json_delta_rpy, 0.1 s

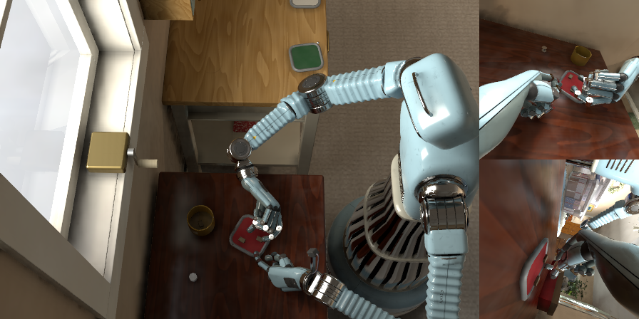R 504 147 811, 44 78 -44, -87 49 -2, 12, tips 18 64 127, 17 113 128, 7 70 81, -9 63 71, -21 61 62. L 436 208 809, -21 -79 -58, -89 -9 46, 0, tips 34 -119 85, 32 -167 127, 6 -63 69, -9 -58 63, -21 -58 57. Camera 495 673 2424, 4 -43 -90, -100 -4 -3

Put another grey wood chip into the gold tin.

{"right": {"position": {"x": -2.4, "y": 0.6, "z": -3.6}, "grip": 0.09}}
